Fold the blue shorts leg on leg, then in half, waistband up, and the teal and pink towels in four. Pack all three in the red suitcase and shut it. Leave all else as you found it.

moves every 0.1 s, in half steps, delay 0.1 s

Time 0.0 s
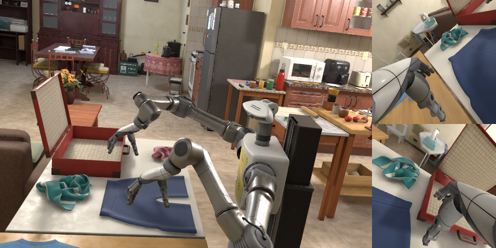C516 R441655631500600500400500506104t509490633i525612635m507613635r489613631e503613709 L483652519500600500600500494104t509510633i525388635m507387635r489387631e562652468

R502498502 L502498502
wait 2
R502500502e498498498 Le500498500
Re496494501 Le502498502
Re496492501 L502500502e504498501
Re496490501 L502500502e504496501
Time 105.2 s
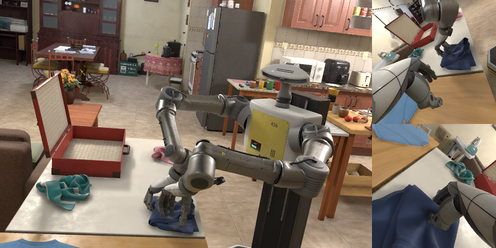C516 R491684562507600500400507494019t517537631i524570634m507575634r488575632e488590636 L506651497500600500560500420052t513483634i525415636m506415635r488415631e602603495

R505504505t500509498r500495500
R507506505t500509498i499494499m500495500r500495499
R507506503t500510498i499494499m500495500r500495499
R507506503t500510497i499494499r500495499
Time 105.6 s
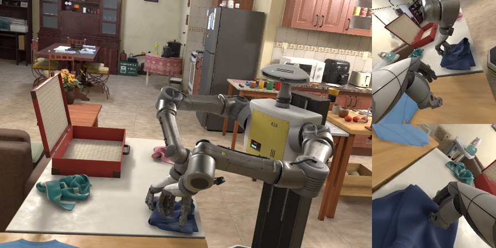C516 R491684562507600500400507494013t517540631i524567634m507571634r489571632e489590636 L505651497500600500560500420052t513483634i525415636m506415635r488415631e602603495

R507506505t500510497i500493499m500495499r500495500
R507506505t500511496i500492498r500495500
R507506505t500511496m499496499
R507508503t500512496i499492498m499496499r500496499
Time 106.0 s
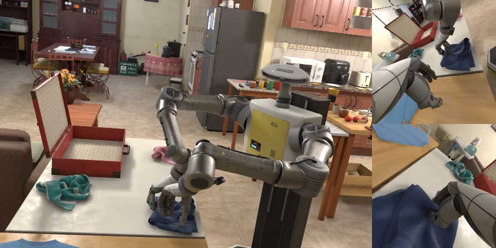C516 R492684562507600500400507494009t517541631i525565634m507568634r489568632e489589635 L505651497500600500560500420052t513483634i525415636m506415635r488415631e602603495

R507508503t500512496
R507508505t500512496i499492498m500496499
R509508504t500513496r500497500
R509508504t500513496i499491498r500497500
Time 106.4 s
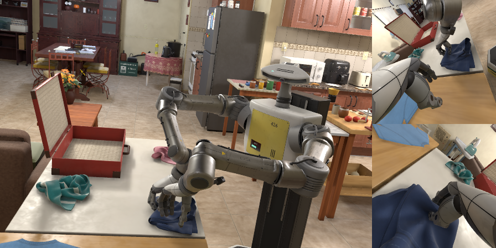C516 R493684562507600500400507494009t517541632i524565634m506567634r489567631e489589635 L506651497500600500560500420052t513483634i525415636m506415635r488415631e602603495

Rt501513496m500496499r500497500
R507508505t501513495i499490497m500495499r500497500
R509508504t501514495
Rt501514495i499490497r500497499
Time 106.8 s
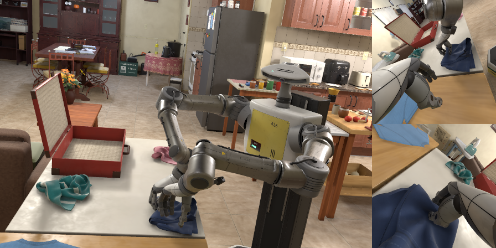C516 R494684562507600500400507494008t517541632i524565635m506566634r489565632e489589635 L506651497500600500560500420052t513483634i525415636m506415635r488415631e602603495

Rt501514495
Rt501514495i499490497m500495498
Rt501514495
Rt501514495
Rt501515495
Rt501515495
Rt501515495
Rt501515495i499489497r500497500
Rt501515495
Rt501515494m500495498
R505510503t501515494m499494498r500497499
Rt501516494i498489496
R505508503t501516494
R505498503t501516494
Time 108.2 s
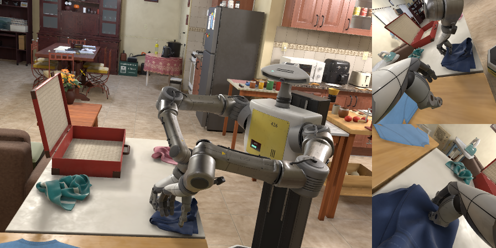C516 R494684562507600500400507494007t517541633i525565635m506565634r489563632e489589634 L506651497500600500560500420052t513483634i525415636m506415635r488415631e602603495

R505486505t501516494
R505470503t501516494
R505456503500500498500t501515494
R505450503t501515494
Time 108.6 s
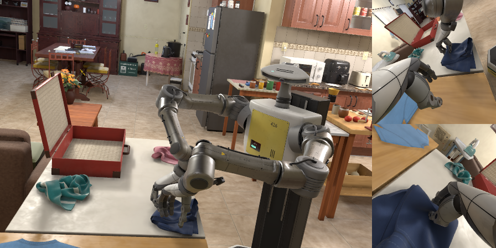C516 R495679562507600500400507494006t517542632i525564635m506564634r489562632e489587635 L505651497500600500560500420052t513483634i525415636m506415635r488415631e603603495

R505452503502500498500t501515495
R505452503501500496500t501515495
R507452505t501515494r500498500
R509450506t501515494i499489497m500494499
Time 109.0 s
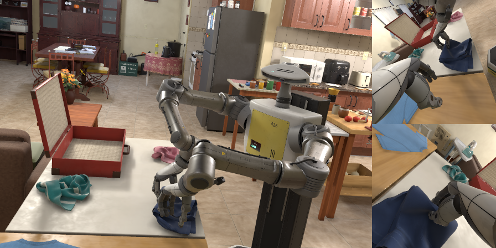C516 R496671562509600500401509494006t517542633i525564635m506564634r489562632e489581638 L506651497500600500560500420052t513483634i525415636m506415635r488415631e603603495

R511452506502500498500t501515494
R511452506501498496500t501515494m500494498
R510452508t501516494i498488496r500497499
R506452511500498498500t501517494m500494498
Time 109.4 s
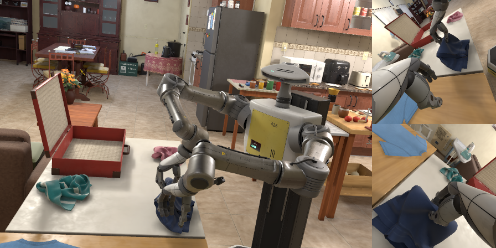C516 R498659563511599501401511493005t517542633i525563635m506564635r489561632e489575640 L505651497500600500560500420052t513483634i525415636m506415635r488415631e603603495

R504452509t501517494
R500452510500498498500t501517493
R497452513t501518493i498488495m500493497
R495452515502498498500t502518493
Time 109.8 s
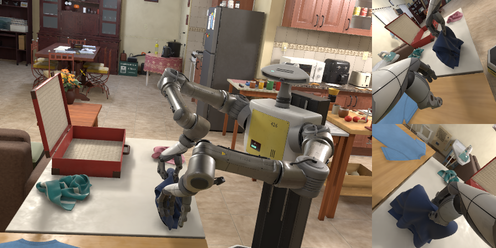C516 R499649565512599501401512492005t517542633i525563635m506564635r489560632e489570644 L505651497500600500560500420052t513483634i525415636m506415635r488415631e603603495

R493454518t501518493
R489456518500498498500t502518493r500498500
R488456519t502518493
R489462518500498500500t502518493
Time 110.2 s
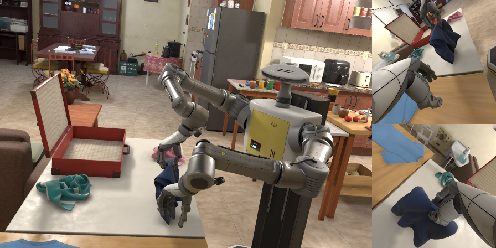C516 R497641568513599501401513491005t517542633i524563635m506563635r489559632e489565650 L505651497500600500560500420052t513483634i525415636m506415635r488415631e603603495

R491468516500498500500t502518493
R492476512t502518493
R494482509t502518493
R497490507t502518493
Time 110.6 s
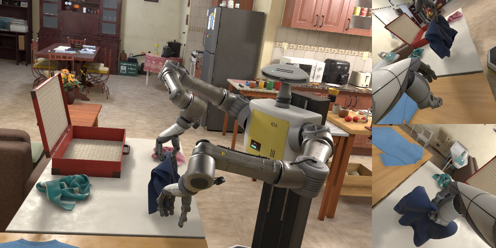C516 R495634571513599501401514489005t517542633i524563635m506563635r489559632e489562655 L505651497500600500560500420052t513483634i525415636m506415635r488415631e603603495

Rt502518493i499487496
R500498502500498500500t502518493
Rt502518493
R502498502500500500500t502518493r500498499
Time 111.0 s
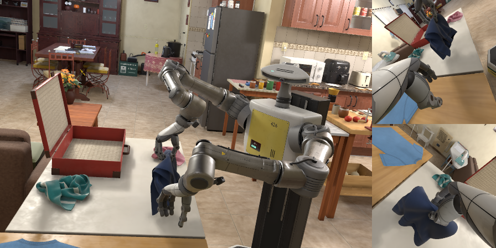C516 R494633571514599501402514489005t517542633i525563636m506563635r489559632e489561655 L505651497500600500560500420052t513483634i525415636m506415635r488415631e603603495

Rt502518493
Rt502518493
Rt502518493
Rt502518493
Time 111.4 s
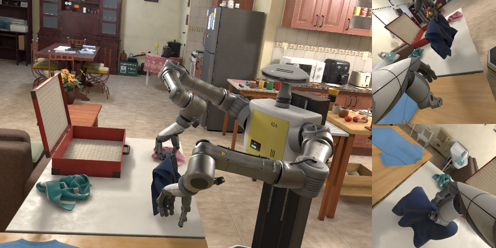C516 R494633571514599502402514489005t517542633i525563636m506563635r489559632e489561655 L505651497500600500560500420052t513483634i525415636m506415635r488415631e603603495

Rt502518493
Rt502518493
Rt502519493
Rt502519493
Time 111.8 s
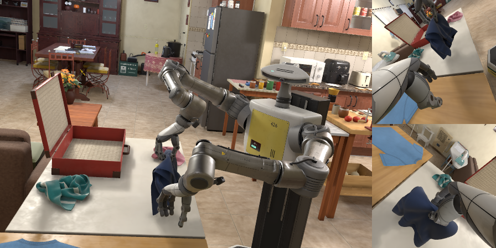C516 R494633571514599502402514489005t517542633i525563636m506563635r489559632e489561655 L505651497500600500560500420052t513483634i525415636m506415635r488415631e603603495

Rt502519493
Rt502519493i498487495m500493497
Rt502519492
Rt502519492
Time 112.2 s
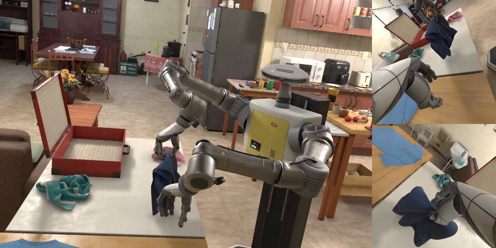C516 R494633571514599502402514489005t517542634i525563636m507563635r489559632e489561655 L505651497500600500560500420052t513483634i525415636m506415635r488415631e603603495

Rt502519492
Rt502519493
Rt502519493
Rt502519493
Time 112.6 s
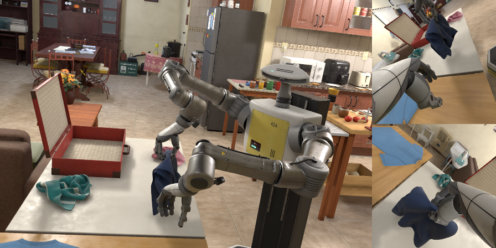C516 R494633571514599502402514489005t517542634i525563636m507563635r489559632e489561655 L505651497500600500560500420052t513483634i525415636m506415635r488415631e603603495

Rt502519492r500498499
Rt502519492
Rt502519492
Rt502519492
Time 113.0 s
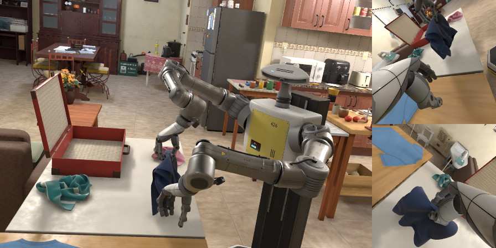C516 R494633571514599502402514489005t517542634i525563636m507563635r489558632e489561655 L505651497500600500560500420052t513483634i525415636m506415635r488415631e603603495

Rt502519492
R501496504t502519492
R494492509t502519492
R484484522t502519493
R472474534t502519493
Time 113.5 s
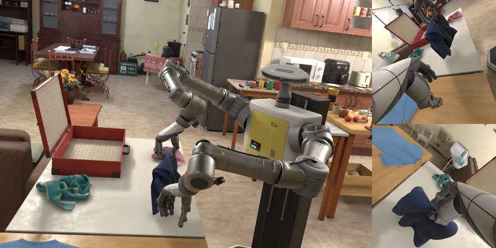C516 R494633571514599502402514489005t517542633i525563636m507563635r489558632e489561656 L505651497500600500560500420052t513483634i525415636m506415635r488415631e603603495

R463464546t502519493
R456462552t502519492
R454464554t502519492
R454466554t502519492e500492559
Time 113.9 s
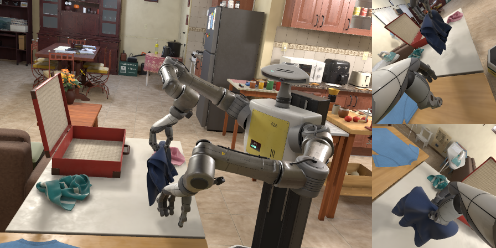C516 R486627580514599501402514489005t517542634i525563636m507563635r488558632e488559667 L505651497500600500560500420052t513483634i525415636m506415635r488415631e603603495

R454470554t502519492e501494557
R452476555t502519492e499502555
R450482557t502519492e499506555
R449488559t502519493
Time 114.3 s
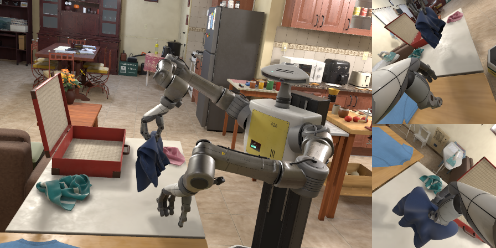C516 R476621591514599501402514489005t517542633i525563636m507563635r488558632e488558681 L505651497500600500560500420052t513483634i525415636m506415635r488415631e603603495

R451492561t502519493
R453494561t502519492
R453494559t502519492
R453496559t502519492
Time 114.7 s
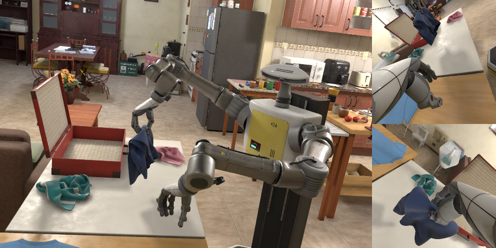C516 R466619603514599501402514489005t517542634i525563636m507563635r488558632e488560694 L505651497500600500560500420052t513483634i525415636m506415635r488415631e603603495

R453496561t502519492
R454496563t502519492
R454496563t502519492
R453496561t502519493e512504538
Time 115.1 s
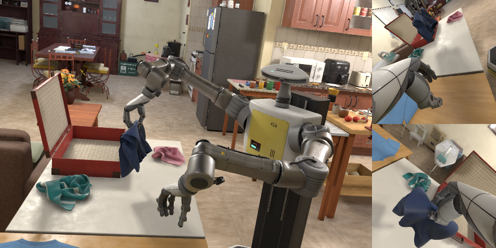C516 R454619617514599501402514489005t517542633i525563636m507563635r488558632e490562706 L505651497500600500560500420052t513483634i525415636m506415635r488415631e602603495

R453496561t502519493e511506534
R455494558t502519493e508510531
R455496560t502519492
R453496561t502519492
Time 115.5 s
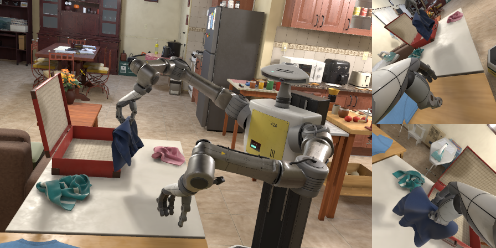C516 R443618630514599501402514489005t517542634i525563636m507563635r488558632e493564715 L505651497500600500560500420052t513483634i525415636m506415635r488415631e602603495

R453496561t502519492
R452496557t502519492
R450496557t502519492
R450496557t502519492
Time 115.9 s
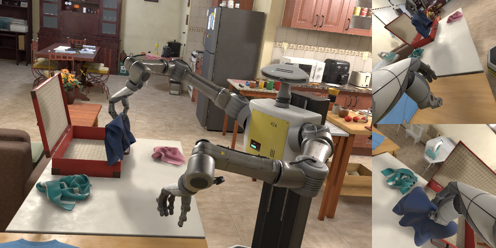C516 R433618643514599501402514489005t517542634i525563636m507563635r488558632e495567721 L505651497500600500560500420052t513483634i525415636m506415635r488415631e602603495

R450498555t502519492
R450502553t502519493
R450508553t502519493
R451516549t502519492
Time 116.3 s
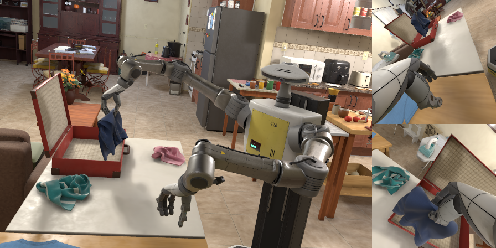C516 R421619655514599501402514489005t517542633i525563636m507563635r488558632e496569724 L505651497500600500560500420052t513483634i525415636m506415635r488415631e602603495

R452526545t502519492
R462542534t502519492e490516492
R475558519t502519492e490518492
R487562509t502519492e488520490
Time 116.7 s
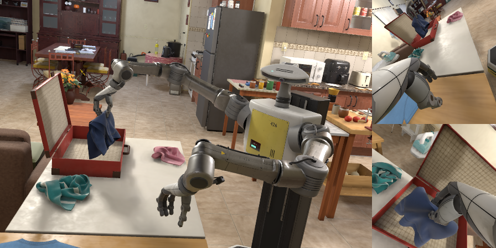C516 R410625664514599501402514489005t517542633i525563636m507563635r488558632e495572724 L505651497500600500560500420052t513483634i525415636m506415635r488415631e602603495

R496558503t502519493
R502544502t502519493
R504532499t502519492
R504518499t502519492
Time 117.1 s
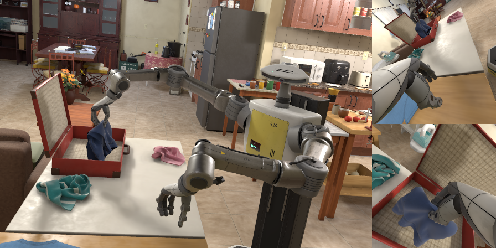C516 R408638666514599502402514489005t517542634i525563636m507563635r488558632e493576724 L505651497500600500560500420052t513483634i525415636m506415635r488415631e602603495

Rt502519492
Rt502519492
Rt502519492
Rt502519492
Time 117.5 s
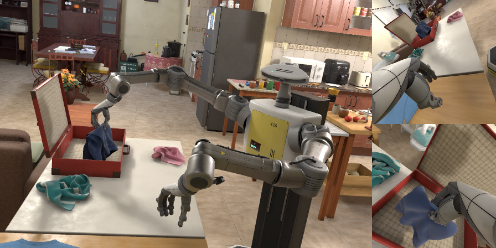C516 R408641666514599501402514489005t517542633i525563636m507563635r488558632e493577724 L505651497500600500560500420052t513483634i525415636m506415635r488415631e602603495

Rt502519493
Rt502519493
R505496497t502519493
Rt502519492
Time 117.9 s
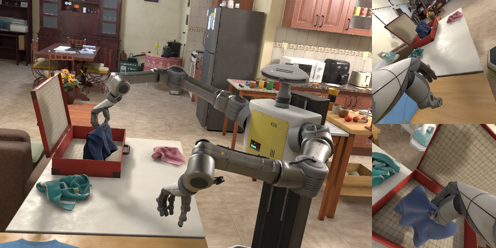C516 R408641666514599501402514489005t517542634i525563636m507563635r488558632e493577724 L505651497500600500560500420052t513483634i525415636m506415635r488415631e602603495

Rt502519492
Rt502519492
Rt502519492
Rt502519492
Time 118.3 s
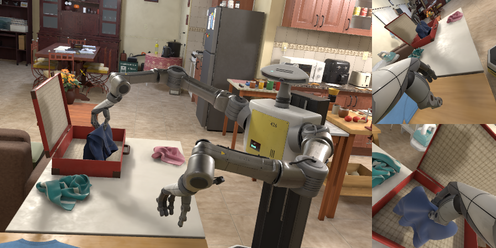C516 R408641665514599501402514489005t517542634i525563636m507563635r488558632e493577724 L505651497500600500560500420052t513483634i525415636m506415635r488415631e602603495

Rt502519492
Rt502519492
Rt502519493
Rt502519493
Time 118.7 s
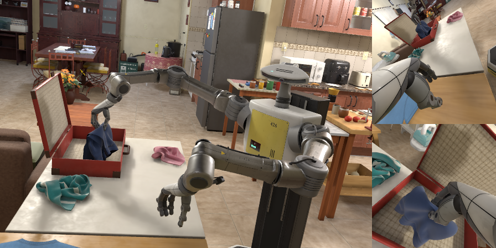C516 R408641665514599501402514489005t517542633i525563636m507563635r488558632e493577724 L505651497500600500560500420052t513483634i525415636m506415635r488415631e602603495

Rt502519493
Rt502519492
Rt502519492
Rt502519492
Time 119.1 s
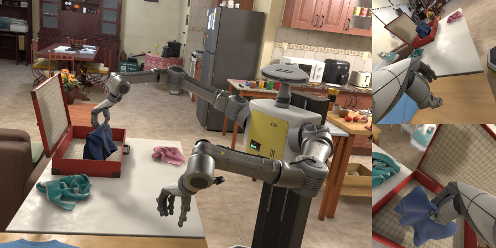C516 R408641665514599501402514489005t517542634i525563636m507563635r488558632e493577724 L505651497500600500560500420052t513483634i525415636m506415635r488415631e602603495

Rt502519492
Rt502519492
Rt502519492
Rt502519492
Rt502519493
Rt502519493
Rt502519493
R508504500t502519492
R513514503t502519492
